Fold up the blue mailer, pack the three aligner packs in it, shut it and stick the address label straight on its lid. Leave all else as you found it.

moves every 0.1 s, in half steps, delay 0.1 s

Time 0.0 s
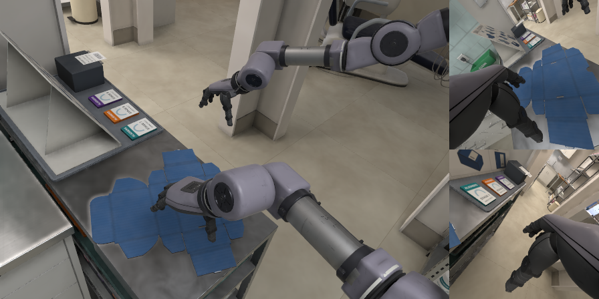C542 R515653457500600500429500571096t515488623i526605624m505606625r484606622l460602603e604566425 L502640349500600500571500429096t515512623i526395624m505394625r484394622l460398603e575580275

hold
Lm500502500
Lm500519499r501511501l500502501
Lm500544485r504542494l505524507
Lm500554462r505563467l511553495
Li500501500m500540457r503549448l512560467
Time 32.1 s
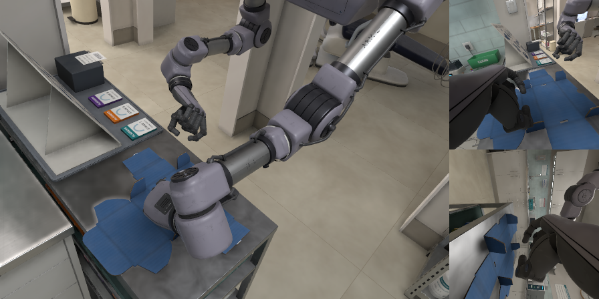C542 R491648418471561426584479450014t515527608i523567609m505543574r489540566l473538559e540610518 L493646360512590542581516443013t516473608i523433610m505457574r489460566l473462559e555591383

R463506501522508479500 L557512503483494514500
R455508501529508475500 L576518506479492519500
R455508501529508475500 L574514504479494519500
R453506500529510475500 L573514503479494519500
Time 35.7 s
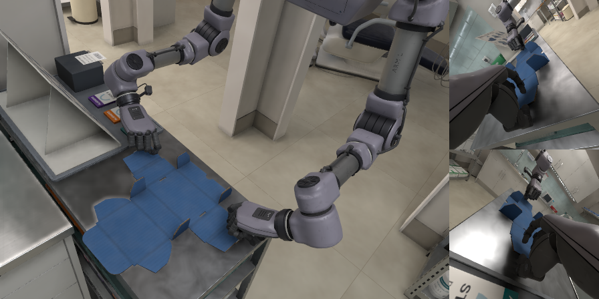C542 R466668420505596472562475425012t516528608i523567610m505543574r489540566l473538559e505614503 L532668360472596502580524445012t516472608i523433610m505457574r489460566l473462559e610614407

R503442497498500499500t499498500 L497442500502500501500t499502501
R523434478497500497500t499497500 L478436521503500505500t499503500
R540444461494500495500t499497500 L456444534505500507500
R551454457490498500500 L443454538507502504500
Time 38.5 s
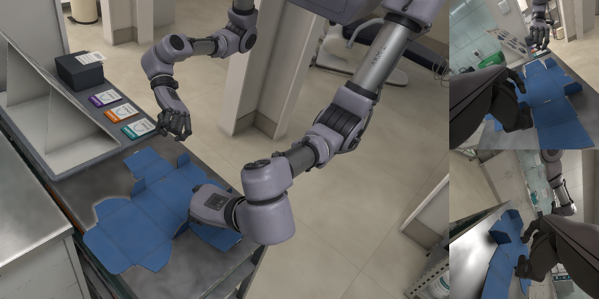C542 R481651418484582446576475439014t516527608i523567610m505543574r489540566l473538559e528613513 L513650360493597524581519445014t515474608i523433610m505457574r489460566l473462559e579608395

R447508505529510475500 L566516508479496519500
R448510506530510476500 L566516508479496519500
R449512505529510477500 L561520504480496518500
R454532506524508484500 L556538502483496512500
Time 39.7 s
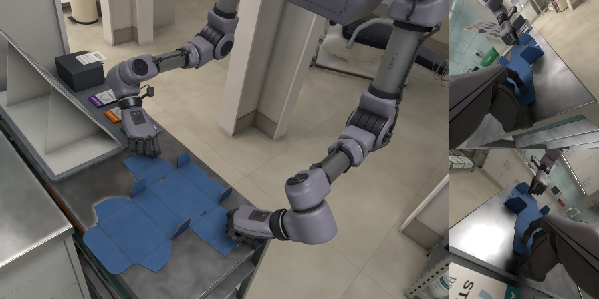C542 R466671421497598481562486423013t515527608i523566610m505543574r489540566l473538559e509615499 L532671360480598496582515445013t515473608i523434609m505457574r489460566l473462559e606614409

R507488495509502508500t500499501 L492490509493498489500
R508482494498500499500 L495484506500500500500
R507478495486498489500t501501499 L496478505511502515500
R505476497477496481500t501503498 L496476505518504525500t501498499
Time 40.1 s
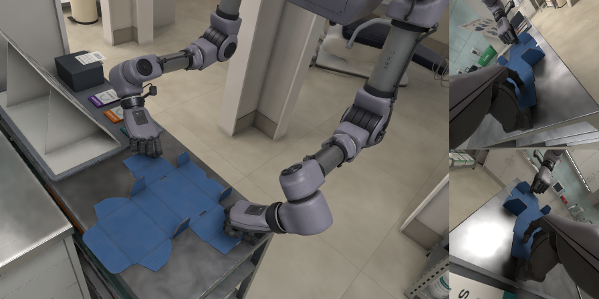C542 R466669420496598483562488422017t515523610i523566610m505543574r489540566l473538559e511615497 L531669361482598495583512445016t515476609i523433610m505457574r489460566l473462559e603615412

R508474496471494479500 L496474505519504531500t501497499
R509474495469496477500t501505497 L494474508520504532500
R511476493472496477500t502506497 L494476511520506529500t502495498
R511478493477496481500 L494480511516504524500
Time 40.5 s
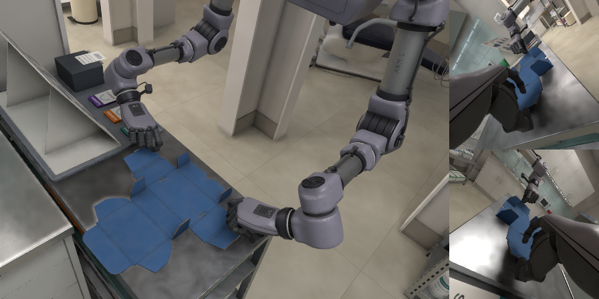C542 R468664419510593465561466428017t515523609i523566610m505543574r489540566l473538559e504614504 L530664362463593508576535445017t515477609i523433610m505457574r489460566l473462559e611613406

R511484493483496486500t502506499 L494486508512502517500t502494499
R508496496492500494500t502506499 L499496504505500507500
R503506500502502501500 L502506501498500496500t502495500
R500516503512502510500 L504516498491498485500
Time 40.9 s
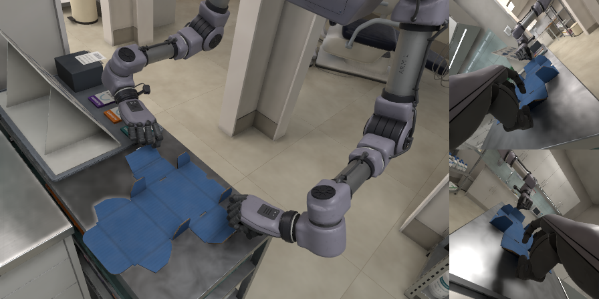C542 R468661418517589457560456432014t515527606i523566610m505543574r489540566l473538559e500613507 L529661363456589513572544447013t516473608i523433610m505457574r489460566l473462559e614612402

R498524506520504514500 L507524495488496480500
R496528505523504516500t501503501 L509528495486496476500t501498500
R492524506519504515500t499499502 L509524492487498479500t499501500
R488514508511502512500t499497502 L509514489491498485500t499503501
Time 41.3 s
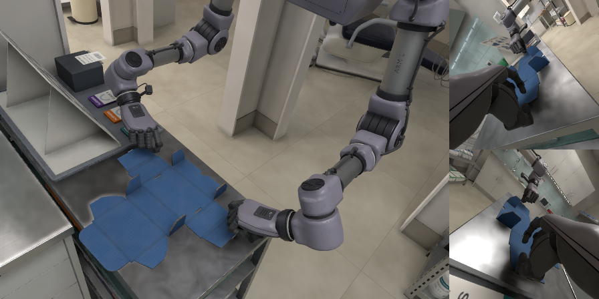C542 R467666420507595470561472426010t517530607i523566610m505543574r489540566l473538559e504614504 L531667362469595505578529445010t517470608i523433610m505457574r489460566l473462559e611613405

R487500513506502505500 L512500489495498493500t499503501
R494468508 L508470494498500499500
R503442497498500499500 L499442502502500501500
R522434477495498496500t500499500 L476434519503500505500
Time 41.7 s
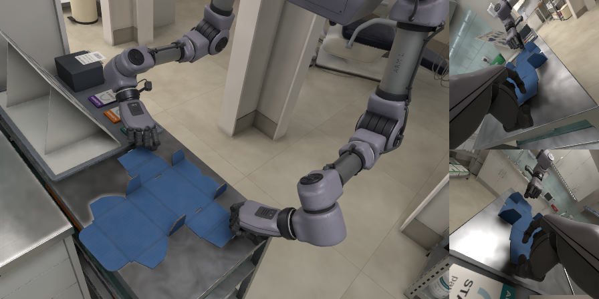C542 R465664422504596473561477425013t516527608i523566610m505543574r489540566l473538559e505614504 L532664360472596502580524445013t516473608i523433610m505457574r489460566l473462559e611613406

R540442461493498496500 L456442534505502507500
R551456457490498500500 L443454538507502504500
R552468465486496504500 L439464527510502498500
R549480481481494513500 L443476510515504489500
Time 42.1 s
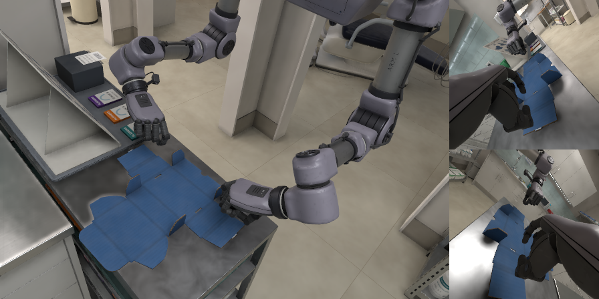C542 R473653414505595468562472427014t516526608i523566610m505543574r489540566l473538559e510615501 L524653366470595506579528445013t516473608i523433610m505457574r489460566l473462559e606614410

R544490497477492522500 L447484492518506484500
R540494508473492527500 L450488482519506480500
R538496511473492527500 L451490481521506478500
R537498512473492527500 L451490481521506478500
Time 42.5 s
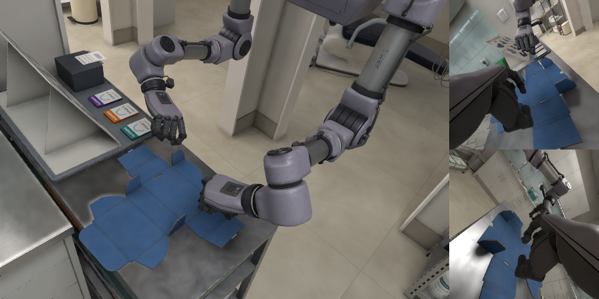C542 R482650413492588452570471435014t516526608i523566610m505543574r489540566l473538559e523615503 L513649365482597519580526446013t516473608i523433610m505457574r489460566l473462559e589613405

R538498511473490527500 L453490479519506477500
R537498512473490527500 L453490479519506477500
R537498512473492527500 L453490479519506477500
R535498511473492527500 L453490479519506480500
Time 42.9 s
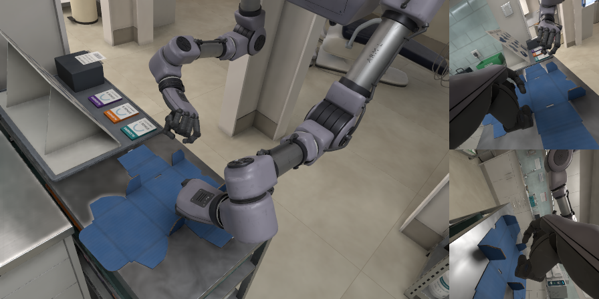C542 R489649415480574436580474445014t516526608i523566610m505543574r489540566l473538559e535613509 L504648362499594533581520445013t516473608i523433610m505457574r489460566l473462559e573606395

R536500509474492525500 L455490479517506480500
R521500507484494516500 L472494487510504488500
hold
R502500501499500502500
